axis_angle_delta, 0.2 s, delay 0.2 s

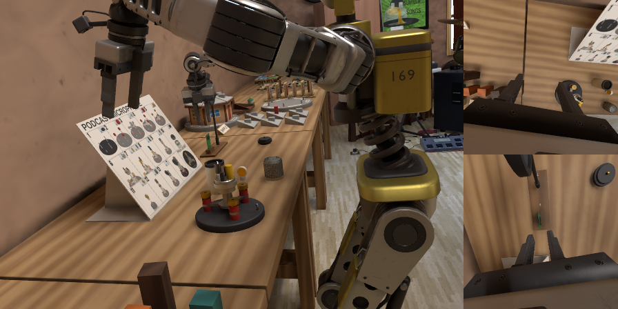R 556 -404 962, 3 -18 -98, -99 -14 0, 26. L 446 320 1147, 33 -5 -94, -14 -99 0, 67. Base. Camera 29 1023 1256, 28 -92 -28, -96 -26 -13

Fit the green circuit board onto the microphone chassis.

right position: 0.3 -2.5 -3.1; rotation: -0.13 -0.04 -0.99 7.5
left position: 0.0 0.0 0.0
base: 0.0 0.0 0.0
